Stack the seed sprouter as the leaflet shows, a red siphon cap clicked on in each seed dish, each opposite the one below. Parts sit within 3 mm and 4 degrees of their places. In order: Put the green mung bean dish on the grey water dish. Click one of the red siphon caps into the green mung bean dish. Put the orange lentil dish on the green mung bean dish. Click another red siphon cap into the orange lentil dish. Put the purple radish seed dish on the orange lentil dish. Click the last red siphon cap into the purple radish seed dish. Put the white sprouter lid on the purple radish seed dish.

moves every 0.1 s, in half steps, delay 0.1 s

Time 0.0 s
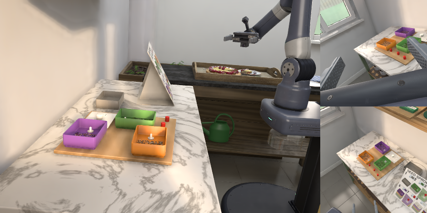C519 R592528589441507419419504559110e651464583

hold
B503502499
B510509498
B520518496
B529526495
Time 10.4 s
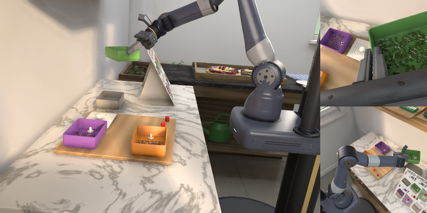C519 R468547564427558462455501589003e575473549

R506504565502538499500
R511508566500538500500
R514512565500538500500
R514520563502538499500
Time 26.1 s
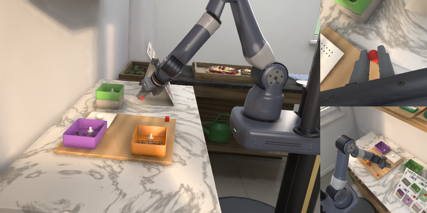C519 R484591550450570550571500570017e560478523

R437484585501516502500
R437484583500516500500
R437484583500514500500
R439482584501514502500
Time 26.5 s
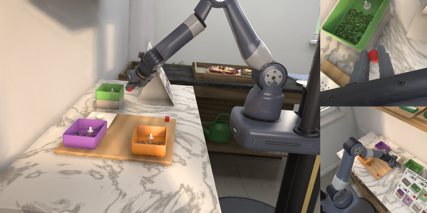C519 R470587568456570556579500562017e554483531

R437482585501514502500
R438482582500516500500
R440486580500514500500
R444490574501512502500
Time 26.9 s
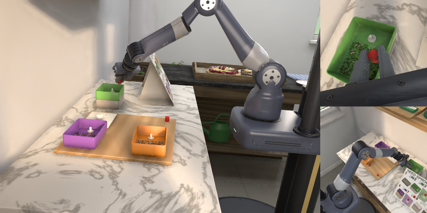C519 R456584586462570561585500553017e546491538

R457506560502510501500
R470520542502508501500
R485526519
R495524506
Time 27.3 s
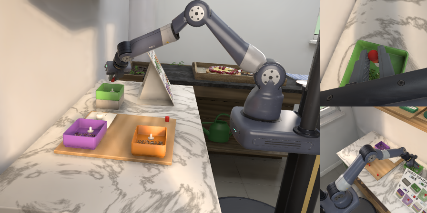C519 R447587598466569564588500547017e538503544

R502514499
hold
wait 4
R502498499
hold
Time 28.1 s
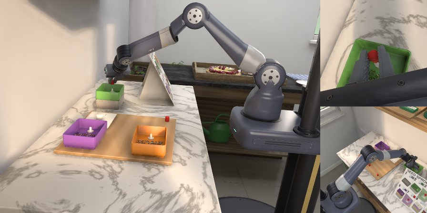C519 R447589597466569564588500547017e537504545

hold
R502506499
R504516499
R503518497
R501514498
R502514499
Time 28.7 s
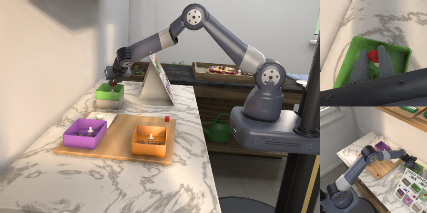C519 R447592597466569564588500547017e536505545

R502518501
R502520501
R502518499
R502510499
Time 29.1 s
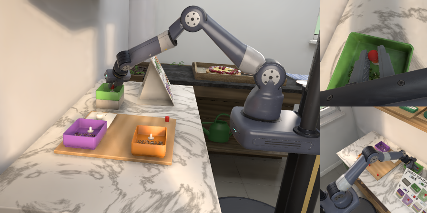C519 R447596597466569564588500547017e535507545

hold
hold
R502506499
R502512499
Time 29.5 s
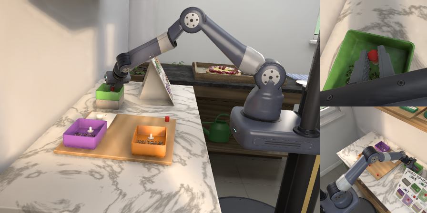C519 R447598597466569564588500547017e535508545

R502516499
R502516499
R502516499498502499500
hold
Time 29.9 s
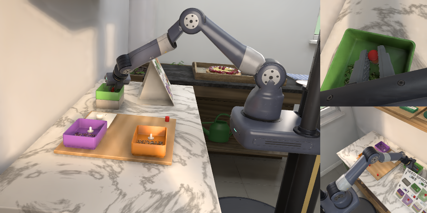C519 R447599597466569564588500547017e534509545

R502508499
R502500499
R502494499
R502488499
